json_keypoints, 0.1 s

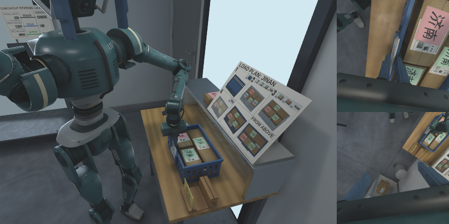R 371 -190 722, 0 0 -100, 0 100 0, 110. L 326 178 139, 0 1 -100, 70 71 0, 12. Base. Camera 659 -444 775, -42 73 -54, 86 50 0
{"right": {"points": [370.7, -190.4, 841.6, 370.6, -255.2, 721.5, 370.7, -125.2, 721.6]}, "left": {"points": [326.5, 176.4, 258.9, 337.5, 189.1, 139.0, 314.7, 166.1, 138.9]}, "base": [0.0, 0.0, 0.000]}

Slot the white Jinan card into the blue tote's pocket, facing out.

{"right": {"points": [370.4, -190.2, 841.4, 370.3, -255.1, 721.3, 370.5, -125.1, 721.5]}, "left": {"points": [326.5, 176.4, 259.0, 338.0, 189.7, 139.1, 314.2, 165.6, 138.9]}, "base": [-0.2, 0.1, 0.000]}
